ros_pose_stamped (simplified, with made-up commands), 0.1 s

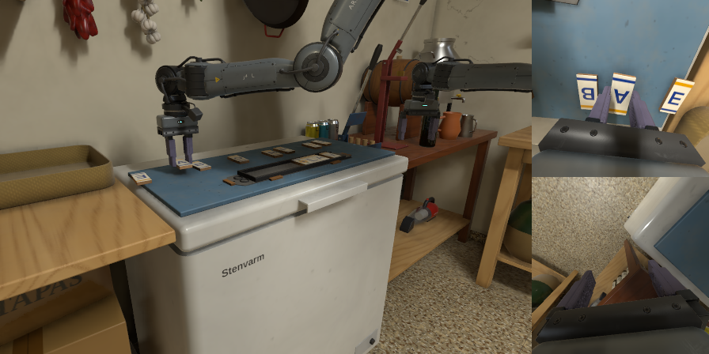R 463 -14 64, 0 0 -100, 0 100 0, 94. L 188 738 47, 0 0 -100, -59 81 0, 34. Base. Camera -629 492 271, 95 2 -31, 2 -100 0
right_pose: {position: {x: 0.4628, y: -0.0143, z: 0.0639}, orientation: {x: 0.000, y: -1.000, z: 0.000, w: 0.000}}
right_gripper: {position: 0.0940}
left_pose: {position: {x: 0.1880, y: 0.7385, z: 0.0466}, orientation: {x: -0.312, y: 0.950, z: 0.001, w: 0.002}}
left_gripper: {position: 0.0342}
base: {forward: 0.0000, left: 0.0000, turn_left: 0.000}

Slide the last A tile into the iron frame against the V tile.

right_pose: {position: {x: 0.4628, y: -0.0149, z: 0.0643}, orientation: {x: 0.000, y: -1.000, z: 0.000, w: 0.000}}
left_pose: {position: {x: 0.2017, y: 0.7045, z: 0.0509}, orientation: {x: -0.312, y: 0.950, z: 0.000, w: 0.002}}
left_gripper: {position: 0.0302}
base: {forward: -0.0001, left: -0.0001, turn_left: 0.000}
